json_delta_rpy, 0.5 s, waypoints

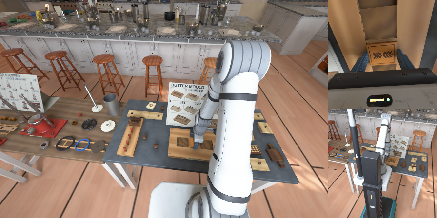R 431 -2 833, 0 1 -100, -100 3 0, 67. Base. Camera 4 157 1563, 69 6 -72, 8 -100 0

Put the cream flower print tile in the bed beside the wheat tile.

{"arm": {"position": {"x": 0.6, "y": 1.6, "z": 4.2}, "grip": 0.75}}
